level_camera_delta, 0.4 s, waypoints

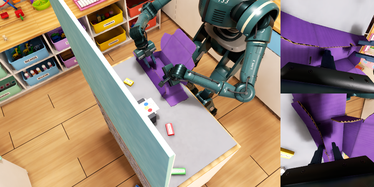R -1 991 819, 33 92 -23, 85 -18 50, 30. L 75 1035 752, -27 84 48, -39 -55 74, 0. Base. Camera 1859, -5 85 53, 100 6 0

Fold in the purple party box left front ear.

R433469492491454520470 L501512500499500498500 B500500500
